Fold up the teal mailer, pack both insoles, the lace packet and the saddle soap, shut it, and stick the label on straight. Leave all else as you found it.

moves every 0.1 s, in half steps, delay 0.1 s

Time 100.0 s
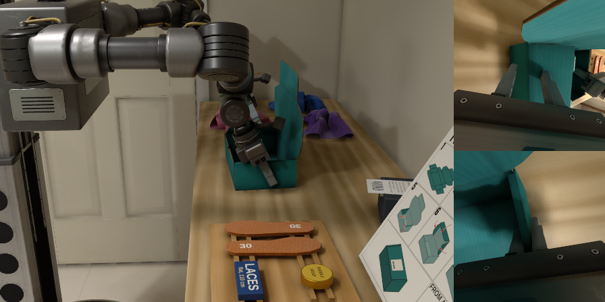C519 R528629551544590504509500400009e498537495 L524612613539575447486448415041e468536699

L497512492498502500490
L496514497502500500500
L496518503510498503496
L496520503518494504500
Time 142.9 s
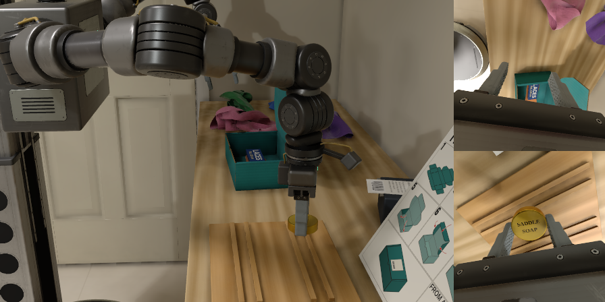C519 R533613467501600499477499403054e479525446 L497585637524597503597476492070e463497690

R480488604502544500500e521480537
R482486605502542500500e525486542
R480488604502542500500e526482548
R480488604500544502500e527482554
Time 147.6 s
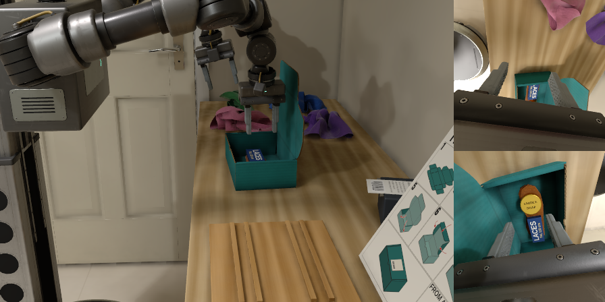C519 R522597565502599512401503490055e495512503 L497585638524597502597476492070e463497690

R503444474523500497500
R504468488512500500500
hold
R500500502
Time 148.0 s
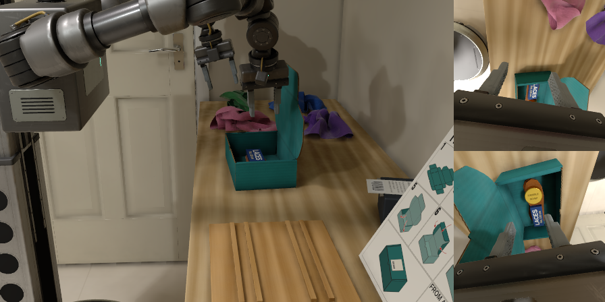C519 R523585559504596528401507490050e492509486 L497585637524597503597476492070e463497690

R500502500500500500500
B499500500
B490500500
B476500500
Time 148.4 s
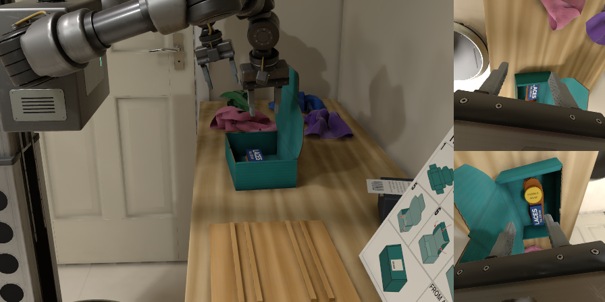C519 R523585560504596528401507490050e492509485 L497585637524597502597476492070e463497690

B465500500
B465500501
B476500501
hold
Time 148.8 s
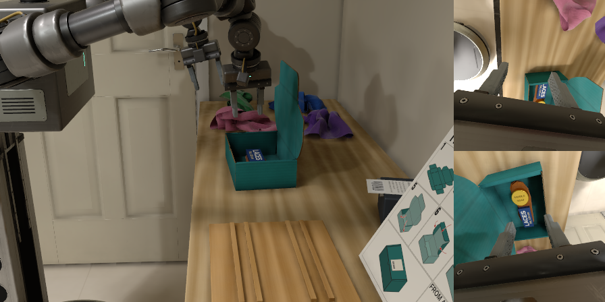C519 R510585559504596528401507490050e479509485 L484585637524597502597476492070e451497689

R516510500
hold
hold
hold
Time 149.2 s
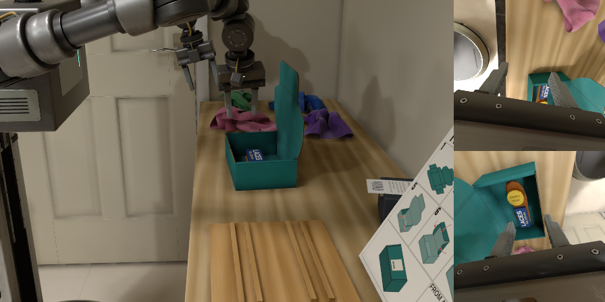C519 R509586559504596528401507490050e477509485 L484586637524597502597477492070e448497689

hold
hold
hold
hold
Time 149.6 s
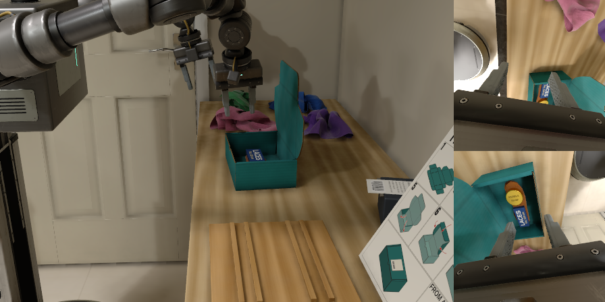C519 R508585559504596528401507490050e477509485 L482585637524597502597476492070e448497689

hold
R511476495508500501496 L510510485508520497496
R529456492518498504486 L530526472517540494490
R550438487527498508500 L544536459521554495500
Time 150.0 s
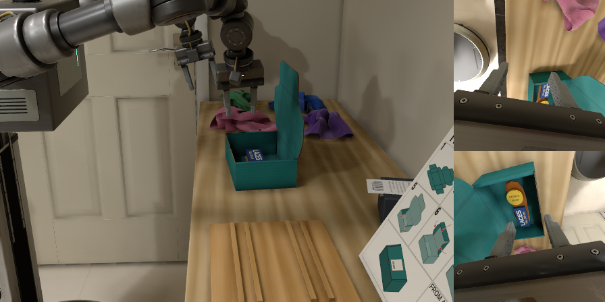C519 R509583559504595530401507490050e477509484 L483586636525597503596476486070e450498688

R562428488533498508500 L549538454523560493486
R569420495531498506500 L549540454525564491500e549518434
R574424504527498506500 L548540456525566491494
R581436515523500507500 L548540458525564491500
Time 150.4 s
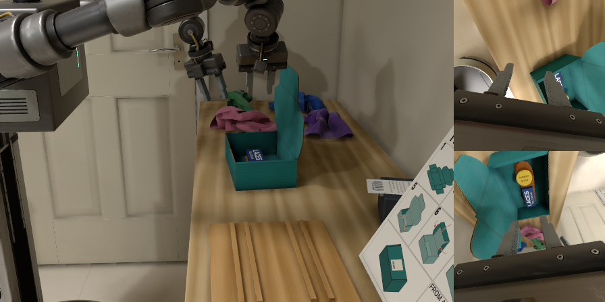C519 R521569556498587549401504490036e475508479 L493594627532595507580478444054e461502675

R586446522521500507500 L550542456525564491495
R576458520516500504500 L551542454525564491500
R560466516512500504500e506498594 L549540452525566491495
R533478508e505502555 L542534455523560491500
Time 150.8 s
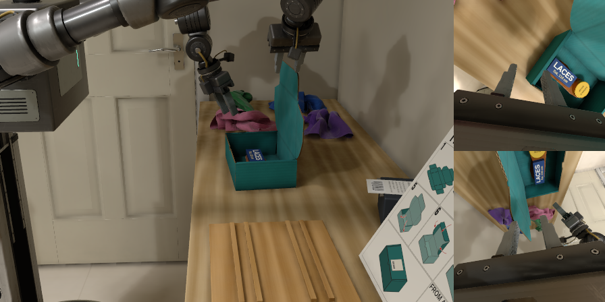C519 R538557560494578562401501489036e477506496 L504603617540591508544488411043e469508663

Re502502518 L535528462519548492500
L521516479511528495500
hold
hold
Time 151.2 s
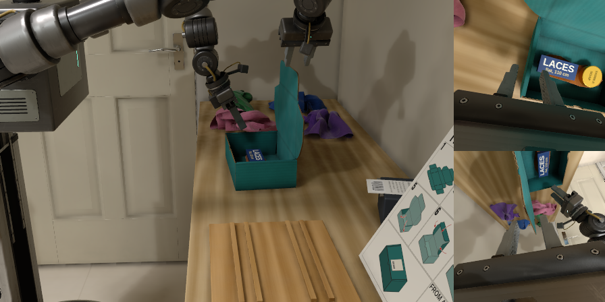C519 R542554561493577564401500489036e478506504 L511609610547588505511500401038e473514657

L498498502500500500500
hold
hold
hold
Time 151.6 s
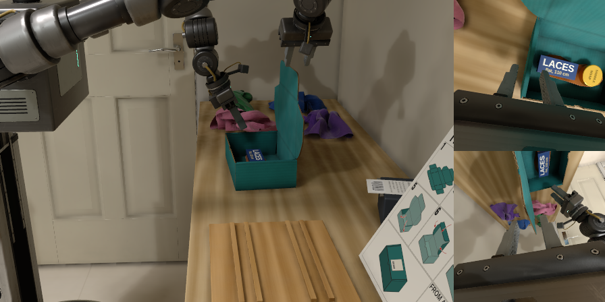C519 R542554561493577564401500489036e478506504 L511609610547588505510500401038e473514657

R498500500
L498498500
hold
hold
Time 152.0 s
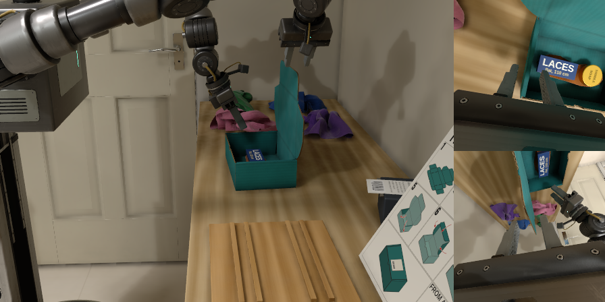C519 R542554561493577564401500489036e478506503 L511608610547588505510500401038e473514657

hold
R500514512 L510516501
R503530525500502502493 L518530502500500500495
R502540533 L522540503e508528499
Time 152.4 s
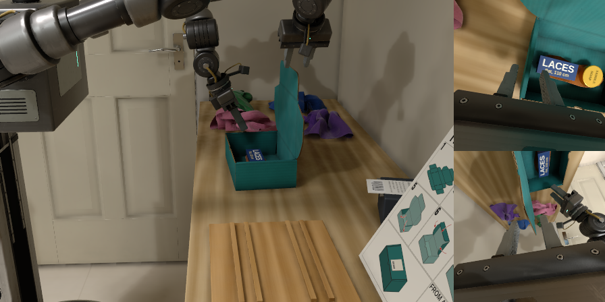C519 R541556562493577564401500489036e478507504 L512610610547588505510500401038e473515657

R500540532500500502488 L524542505500500500490e508530497
R496536530 L522538503e506528499
R497530526 L516534500
R498518516 L508520501
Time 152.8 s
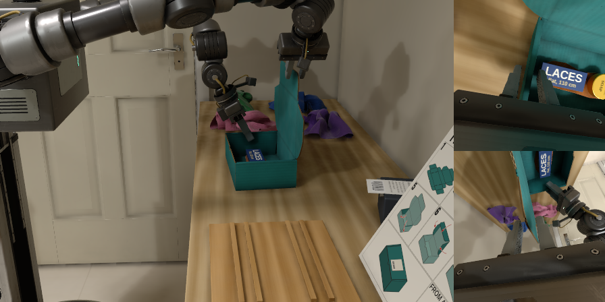C519 R541564569492577564401499490024e480512507 L517619611547588505510500401028e475521656

L502506500
hold
R498498498500500500476 L500498498498500500472
hold
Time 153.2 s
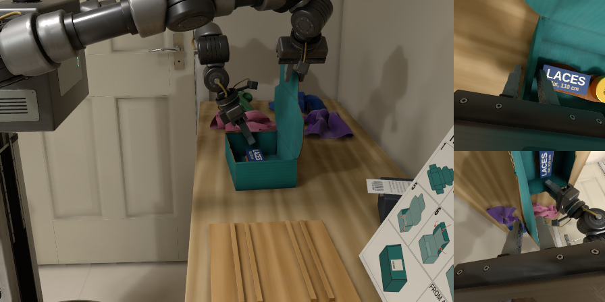C519 R541566570492577564401499490024e480513508 L517620611547588505510500401028e475523656

R500500500
hold
hold
hold
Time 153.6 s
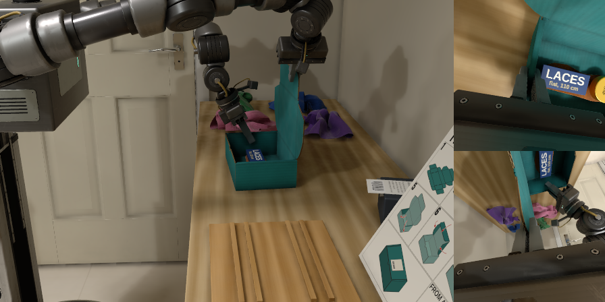C519 R541566570492577564401498490002e480513508 L518620610547588504510499401009e475523656

hold
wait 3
R496502499501500490505
R492502499503500480500
R488504498504500472500
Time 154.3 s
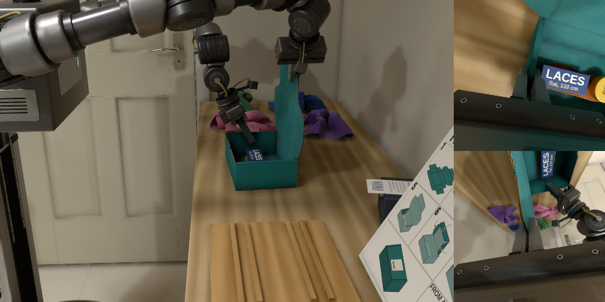C519 R541566570496577564401503490002e480513505 L517620611547588504510499401009e475523656

R488504498504500468500
R488504498505500466500
R490506499507500463500 L500500500
R488506498507500461500
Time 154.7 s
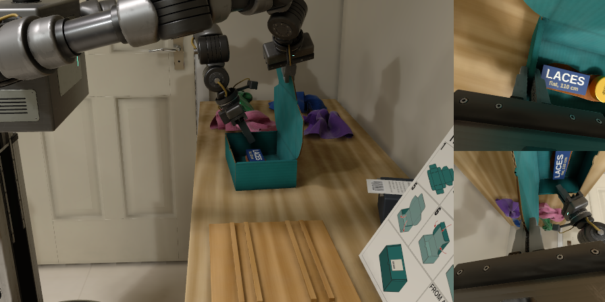C519 R538566570513575565404526490002e479516487 L517620611547588504510499401009e475523656

R488508498505500460500
R488508498508500459500
R488510498506500458500
R490510499506500458500
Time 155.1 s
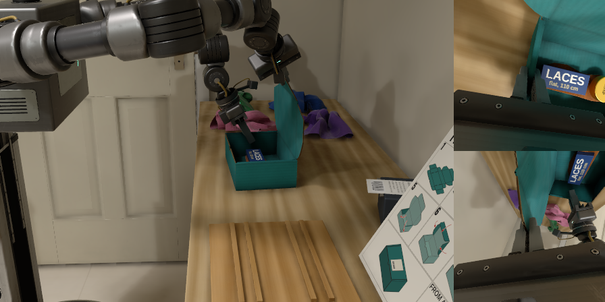C519 R535567570534565568415552492002e477522473 L517620611547588504510499401009e475523656

R492512499505500460500
R492512499505500460500
R492512499505498460500
R492514499505500460500
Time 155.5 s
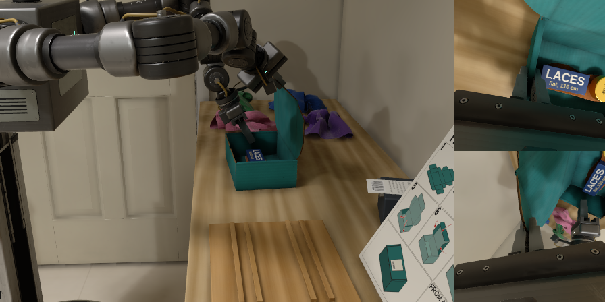C519 R533569569551551570434575493002e475529464 L517620611547588504511499401009e475523656

R492514499505500460500
R494514499505500460500
R496514501505500460500e489566480
R496514501505500460500e489568490
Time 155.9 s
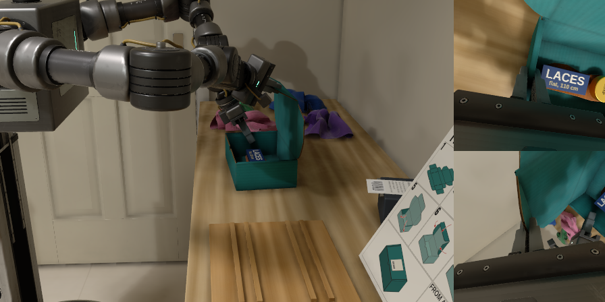C519 R531572569562532571458591496002e473541458 L517620611547588505511499401009e475523656

R496516499503500460500e487572492
R498516500503500460500e486576498
R500516500506500458500e487578506
R500516502506500458500
